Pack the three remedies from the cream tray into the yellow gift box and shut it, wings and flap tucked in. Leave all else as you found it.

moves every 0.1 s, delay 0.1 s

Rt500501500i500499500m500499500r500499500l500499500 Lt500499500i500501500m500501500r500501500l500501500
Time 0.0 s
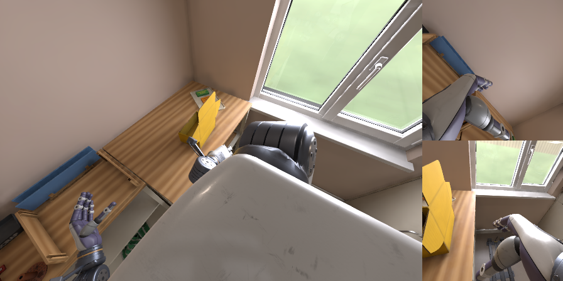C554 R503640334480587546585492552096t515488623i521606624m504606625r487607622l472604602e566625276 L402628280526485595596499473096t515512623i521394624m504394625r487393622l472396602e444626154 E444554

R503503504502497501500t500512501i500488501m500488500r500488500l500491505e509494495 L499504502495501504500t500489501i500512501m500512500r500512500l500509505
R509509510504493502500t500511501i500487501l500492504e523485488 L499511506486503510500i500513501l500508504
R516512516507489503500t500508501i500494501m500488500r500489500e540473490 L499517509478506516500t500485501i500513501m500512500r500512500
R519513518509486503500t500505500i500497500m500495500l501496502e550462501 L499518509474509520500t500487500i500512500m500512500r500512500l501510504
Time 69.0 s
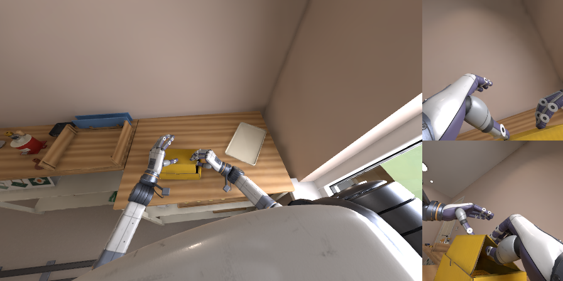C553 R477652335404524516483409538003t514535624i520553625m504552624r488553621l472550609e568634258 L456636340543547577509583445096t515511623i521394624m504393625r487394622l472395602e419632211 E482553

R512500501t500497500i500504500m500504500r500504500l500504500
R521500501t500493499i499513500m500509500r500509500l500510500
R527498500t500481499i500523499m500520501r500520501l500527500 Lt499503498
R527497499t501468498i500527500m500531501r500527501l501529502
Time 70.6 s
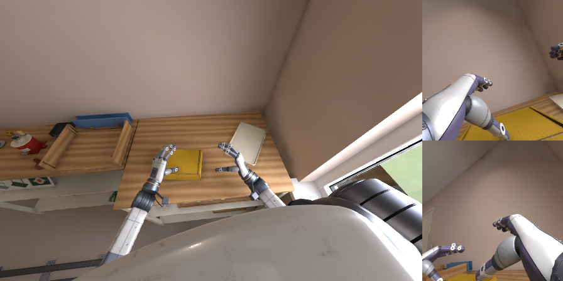C553 R508638330404508529510418557096t515488623i521605624m504606626r488607622l472603603e583628237 L455649336546547575506583445096t514512623i521394624m504393625r487394622l472395602e421632209 E482553

Lt500503499
hold
R500500500 L500500502
R508498497 L501492503498499502500
R519495492e509493488 L503482503495498504500t500503499
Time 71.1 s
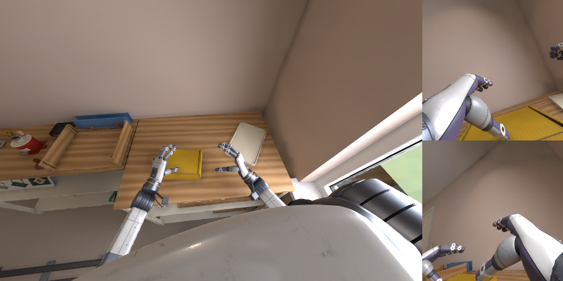C553 R508638330404508528510418557096t515488623i521605624m504606626r488607622l472603603e583628237 L455649336546547575506583444096t515513623i521394624m504393625r487394622l472395602e420632209 E482553

R528493488e514489484 L506480504490497508500t501500500
R530492486e517487484 L508487504485495512500t501498501
R530492487 L509494505482494515500
R529493488 L509500506481494515500
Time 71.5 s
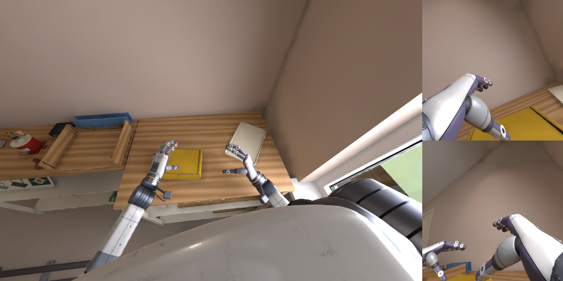C553 R517636326404508528510418557096t515488623i521605624m504606626r488607622l472603603e589624231 L457644337537561569501575434096t515514622i521394624m504393625r487394622l472395602e411629211 E482553

R529493489 L509504506481494515500
R529493488 L508505506480494516500
R528492488 L508506505480494516500
R525493489 L508507505481494516500
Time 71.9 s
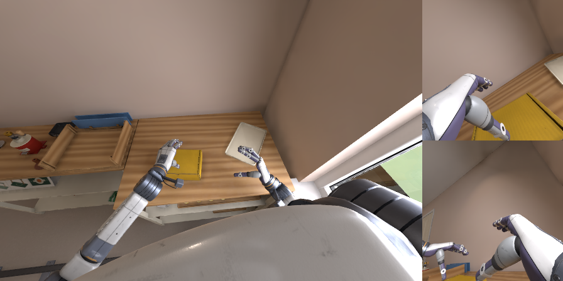C553 R529633321405508529510418557096t515488623i521605624m504606626r488607622l472603603e596617226 L460645339517584552493554416096t515513623i521394624m504393625r487394622l472395602e403625225 E482553

R516496493 L507509505481494515500e514499541
R507498497 L506510505480494515500
R501500500 L504511505480494515500
L504513504481494515500
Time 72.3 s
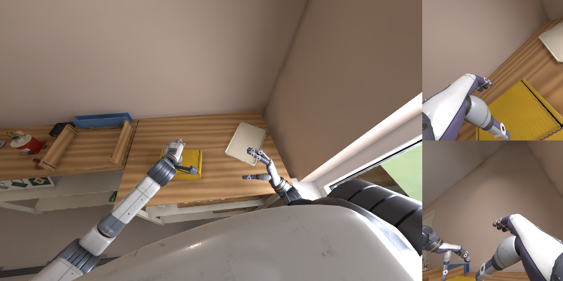C553 R536631318404508528510418557096t515488623i521605624m504606626r488607622l472603603e599613223 L462649340494596528492528404096t515513623i521394624m504393625r487394622l472395602e408625242 E482553

L503511503484495514500
L502509502487496511500
L501505501492498507500
L500503500496499503500
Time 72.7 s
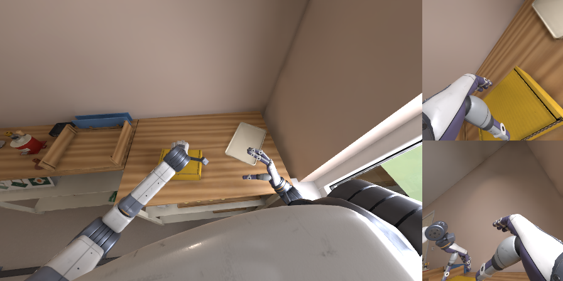C553 R536631318404508528510418557096t515488623i521605624m504606626r488607622l472603603e599613223 L462654340475597504496504400096t515513623i521394624m504393625r487394622l472395602e417624254 E482553

hold
hold
hold
Li500499500
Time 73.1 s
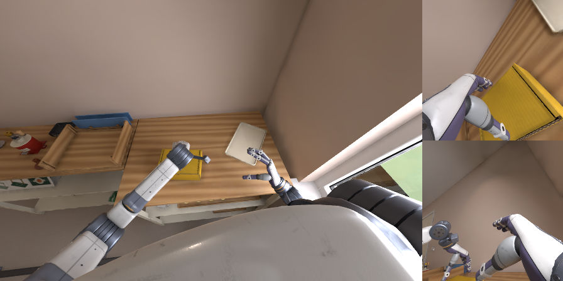C553 R536631318404508528510418557096t515488623i521605624m504606626r488607622l472603603e600613223 L463655340472596501497500400096t515513623i521394624m504393625r487394622l472395602e419623256 E482553

Lt500505498i500493497m500497498r500498499
Lt498513494i500485492m500489494r500492496l500497498
Lt498519488i500479486m500483489r500486492l500493495
Lt500518486i500481485m500483488r501485489l498485487
Lt498512489m500490491r501484488l498483484
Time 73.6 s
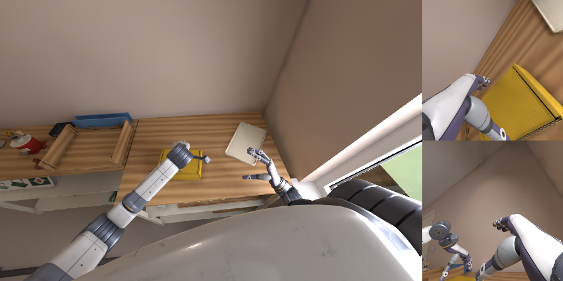C553 R536631318404508528510418557096t515488623i521605624m504606626r488607622l472603603e600613223 L463655340472596501497500400096t514524618i521382619m504384620r487386618l472393601e419623256 E482553

Lt499506494m500492493l498487487
Lt501502498i500498498r500492494
Lt502501499i500499499
L500503500l499497496
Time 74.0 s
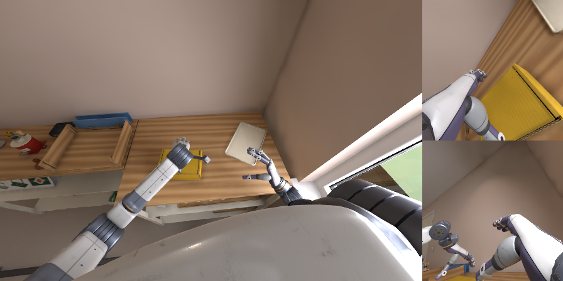C553 R536631318404508528510418557096t515488623i521605624m504606626r488607622l472603603e600613223 L463655340472596501497500400096t514536607i521371608m504371609r488371606l470378587e419623256 E482553

L500511502498500500500r500500499
L501518504497500500500
L501521505497500500500
L501521503497500500500
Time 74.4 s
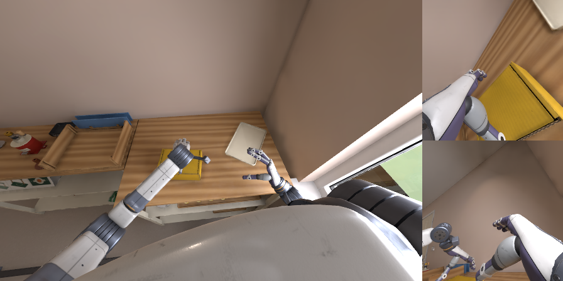C553 R536631318404508528510418557096t515488623i521605624m504606626r488607622l472603603e600613223 L463658341472596499497498400096t515536607i521370607m504370608r488369604l470377586e420624256 E482553

L500517500
L500512498
L500509496
L500508496
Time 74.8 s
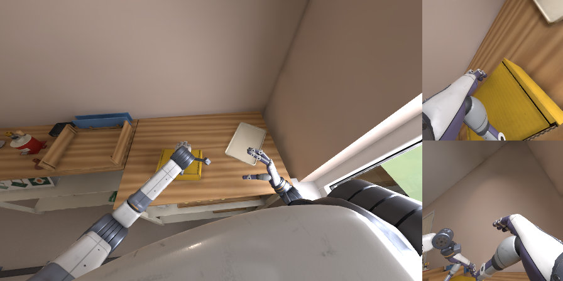C553 R536631318404508528510418557096t515488623i521605624m504606626r488607622l472603603e600613223 L463665341472596496497495400096t515536607i521370607m504370608r488369604l470377586e421624256 E482553

hold
hold
hold
Li500509508m500505504r500509508l502505506
Li500510509r500510509
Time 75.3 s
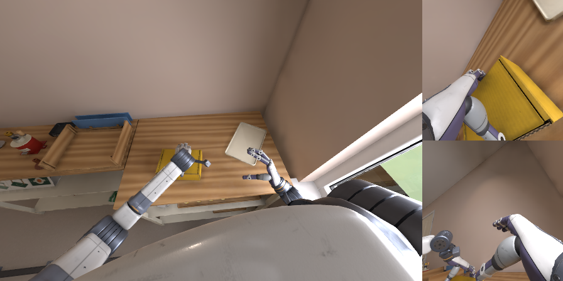C553 R536631318404508528510418557096t515488623i521605624m504606626r488607622l472603603e600613223 L463667340472596496497495400096t515537606i521370607m504370608r488369604l470377586e421625255 E482553

Li500505505m500505505r500504504
Li500499499m500504504r500503503l500501501
Li500499498m500504504
Lt500498501i500507504m500500499r500506504l500502502
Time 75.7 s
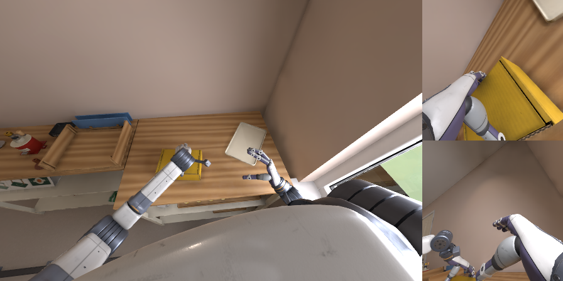C553 R536631318404508528510418557096t515488623i521605624m504606626r488607622l472603603e600613223 L463667341472596496497495400096t515537606i521374612m504376614r488377611l472383593e421625255 E482553

Lt500495503i500511506r500503501
Lm500500499r500503501
Lt500495504i500506504
Lr500501500
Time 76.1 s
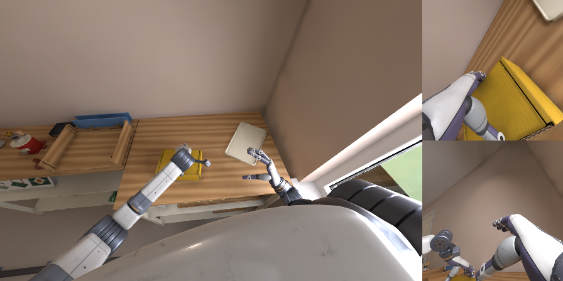C553 R536631318404508528510418557096t515488623i521605624m504606626r488607622l472603603e599613223 L463667341472596496497495400096t514535607i521377613m504376613r488379613l472385594e421625255 E482553

L500502498499503500500t501496503
L502502497499510500500i500507504
L504502495500518500500r500499500e481494498
L505501494500523500500t499496503i502506504r500499500
L505502494500526500500
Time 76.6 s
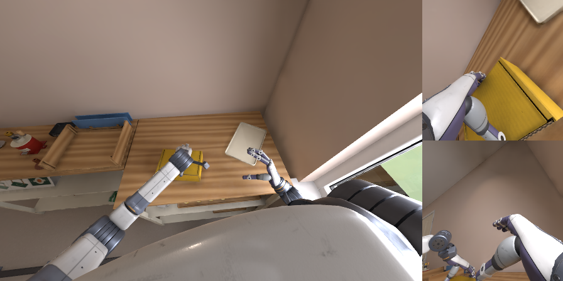C553 R536631318404508528510418557096t515488623i521605624m504606626r488607622l472603603e599613223 L464667340472596499485495401096t516536607i519378614m504377614r488379613l472385594e418624255 E482553

L505502494500528500500t498495503i503504502r500502501
L505502494500528500500
L505502494500527500500
L504502495500528500500
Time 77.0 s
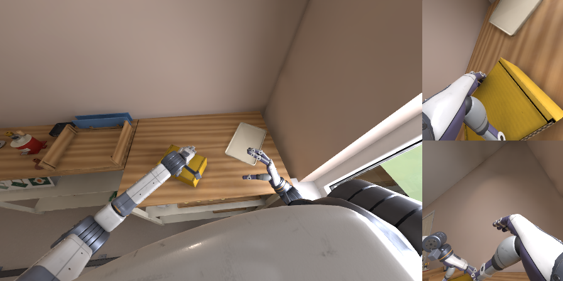C553 R536631318404508528510418557096t515488623i521605624m504606626r488607622l472603603e600614223 L466667338473596509451495413096t515535607i520378614m504377614r488380613l472385594e408620254 E482553

L503502495499528499500
L502502496499527499500
L502502497500527500500
L503502497500527500500
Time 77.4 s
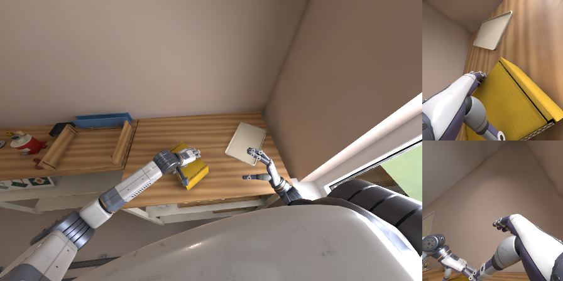C553 R536631318404508528510418557096t515488623i521605624m504606626r488607622l472603603e600614223 L468667337479596518423495437096t515535607i521378614m504377614r488380614l472385595e400614257 E482553

L502502497500527500500
L501502497500528500500
L501502498500528500500
L501502499499528500500
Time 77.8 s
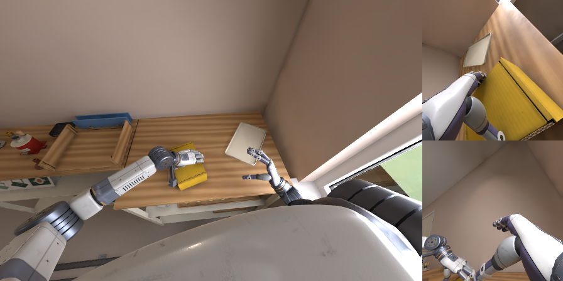C553 R536631318404508528510418557096t515488623i521605624m504606626r488607622l472603603e599614223 L469667336486596525405495469096t515535607i521378614m504377614r488380614l472385594e395607261 E482553

L502502500499527500500t500497503i500505503
L501502500500527500500
L501502500500528499500
L502502501499528499500
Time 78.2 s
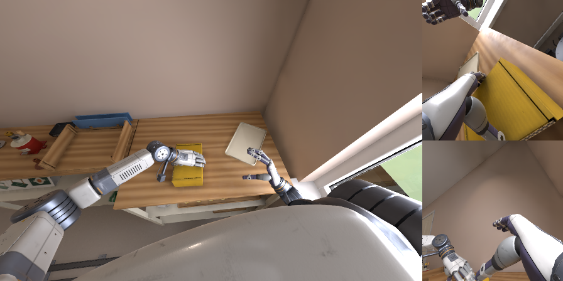C553 R536631318404508528510418557096t515488623i521605624m504606626r488607622l472603603e599614223 L470667336496596528400494505096t515535607i520378614m504377614r488380614l472385595e395601267 E482553

L502502502499528500500
L502502503500528500500
L502502503500528500500
L503502503500528500500
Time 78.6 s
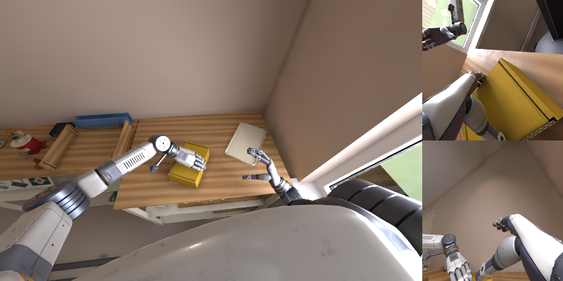C553 R536631318404508528510418557096t515488623i521605624m504606626r488607622l472603603e600613223 L471667336506596527409494541096t516535607i519379614m504377614r488380614l472385595e400600274 E482553

L503502504500528500500
L503502504499528500500t499495504i502505503m500501501l500501501
L504502505499527500500
L505503505499527500500e530490522
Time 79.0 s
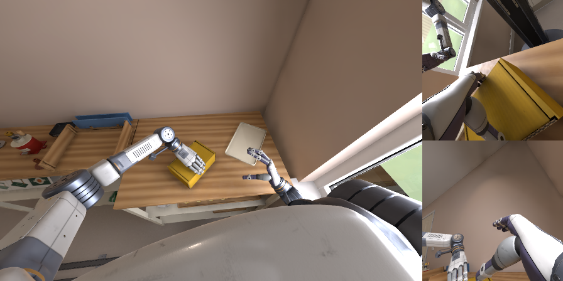C553 R536631318404508528510418557096t515488623i521605624m504606626r488607622l472603603e600614223 L472666338516596523430494571096t516535608i519380615m504377614r488380614l472385595e408598281 E482553

L504503506500528500500t500495503i502504503m500502501l500502502e532489522
L504502505500526500500i501504502
L504502504499521500500i501504502
L503502503499516500500m500501501
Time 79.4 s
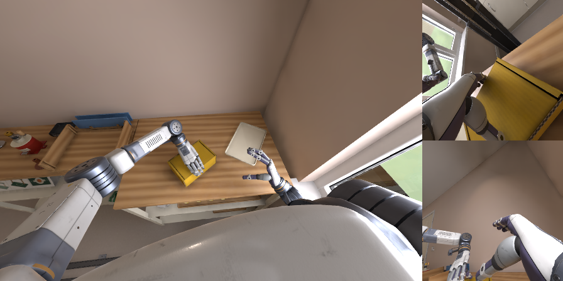C553 R536631318404508528510418557096t515488623i521605624m504606626r488607622l472603603e600613223 L474666339523596516460494591096t516533610i520382617m504379615r488380614l472387596e419594289 E482553

hold
hold
hold
L502502499500506500500
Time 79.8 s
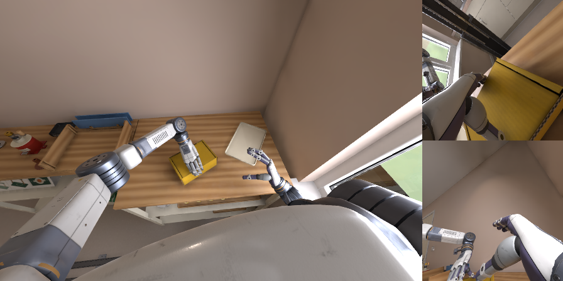C553 R536631318404508528510418557096t515488623i521605624m504606626r488607622l472603603e599613223 L475666340525596513472494596096t516533610i520384617m504379616r488380614l472388597e425593292 E482553

L504502497500510500500t499496503
L506502496499513500500
L507502495499515500500
L508502495499516500500i501502501
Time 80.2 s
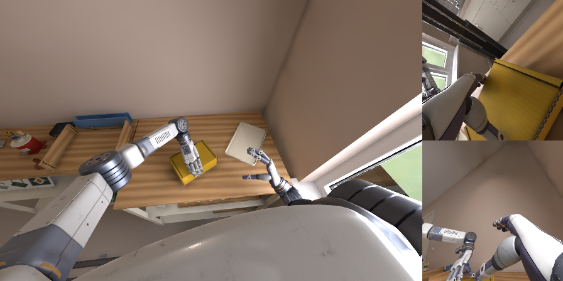C553 R536631318404508528510418557096t515488623i521605624m504606626r488607622l472603603e600613223 L476666339526596511481494598096t516532610i520385618m504380616r488380614l472388597e427592292 E482553

L508502495499515500500t499495503m500501500l500501501
L507502496498513499500
L506502496498510500500
L504502498498506500500
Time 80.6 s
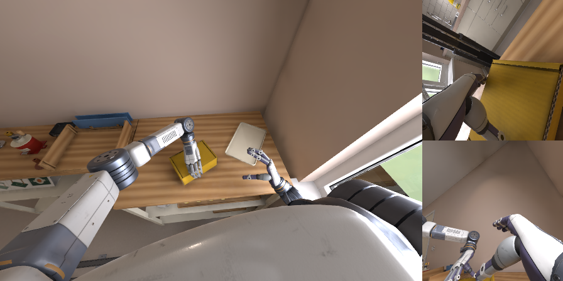C553 R536631318404508528510418557096t515488623i521605624m504606626r488607622l472603603e600613223 L478666337528596506500493600096t517533610i520386619m504380616r488380614l472389597e432591294 E482553

hold
hold
L500500501500500500500
hold
